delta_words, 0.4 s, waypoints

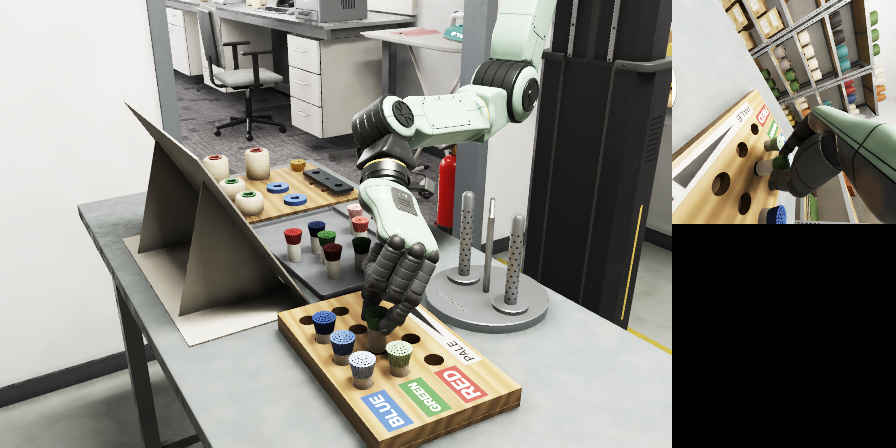R 45 422 693, -37 87 -32, 44 -14 -89, 11, tips 20 34 149, 21 75 150, 8 54 76, -14 52 67. Camera 504, -1 40 92, 100 2 0

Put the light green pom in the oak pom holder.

R down 10 tipaway 0 close 11t501510497i501489497m500500500r500499501
